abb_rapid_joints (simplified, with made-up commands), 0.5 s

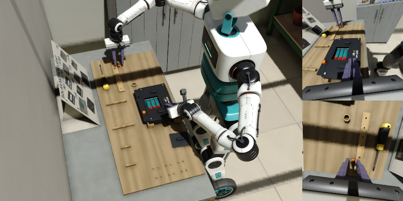R joints 89 46 -97 79 -89 82 -62, 540 -311 912, 0 0 -100, 100 7 0, 31. L joints 74 70 -101 136 -105 28 -11, 344 75 933, 21 -73 -65, -96 -27 -1, 4. Torso joints 394. Base. Camera 665 1165 2312, -13 -63 -76, -98 20 0
T_ROB_R: MoveAbsJ [89.1,46.4,-97.5,78.5,-89.0,81.8,-61.9], v10, fine, tool0;
T_ROB_R: g_MoveTo 30.8;
T_ROB_L: MoveAbsJ [74.0,70.1,-100.7,135.7,-104.6,27.6,-11.1], v10, fine, tool0;
T_ROB_L: g_MoveTo 4.0;
Set_torso [393.6];
Set_base [0.0,0.0,0.0];

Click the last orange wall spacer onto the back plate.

T_ROB_R: MoveAbsJ [88.2,45.8,-97.7,77.7,-89.4,80.9,-62.1], v10, fine, tool0;
T_ROB_L: MoveAbsJ [73.8,69.6,-101.0,135.2,-105.0,28.4,-10.6], v20, fine, tool0;
T_ROB_L: g_MoveTo 7.0;
Set_base [0.2,-0.1,0.0];
